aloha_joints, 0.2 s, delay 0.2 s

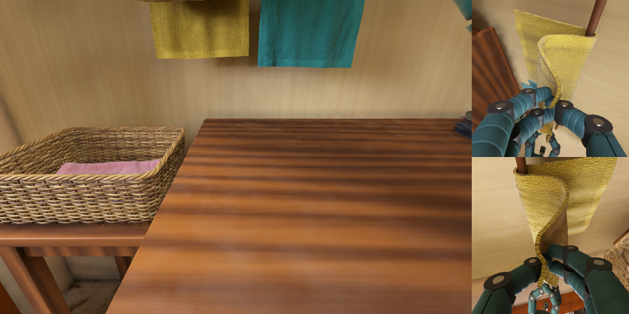R joints 81 29 -13 100 -136 59 14, 681 4 1128, 73 66 -16, -19 -4 -98, 0, tips 0 -6 146, 12 5 147, -12 6 147. L joints 89 79 -38 96 -85 41 15, 678 200 1137, 72 -60 -35, 43 -1 90, 0, tips 0 2 145, 12 -7 147, -12 5 142. Torso joints 396. Base. Head 0 24. Camera 190 0 956, 91 0 -41, 0 -100 0
[1.553, 1.378, -0.664, 1.674, -1.485, 0.722, 0.257, 0.00, 0.000, 0.002, 0.145, 0.012, -0.007, 0.147, -0.012, 0.005, 0.142, 1.410, 0.509, -0.221, 1.737, -2.379, 1.035, 0.239, 0.00, 0.000, -0.006, 0.146, 0.012, 0.005, 0.147, -0.012, 0.006, 0.147, 0.396, 0.000, 0.000, 0.000, 0.002, 0.419]

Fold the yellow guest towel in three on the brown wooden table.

[1.607, 1.370, -0.622, 1.636, -1.444, 0.755, 0.218, 0.00, 0.000, -0.022, 0.130, 0.012, 0.016, 0.136, -0.012, 0.013, 0.137, 1.496, 0.520, -0.203, 1.721, -2.371, 1.069, 0.260, 0.00, 0.000, 0.020, 0.129, 0.012, -0.015, 0.136, -0.012, -0.016, 0.135, 0.396, 0.000, 0.000, 0.000, 0.002, 0.418]
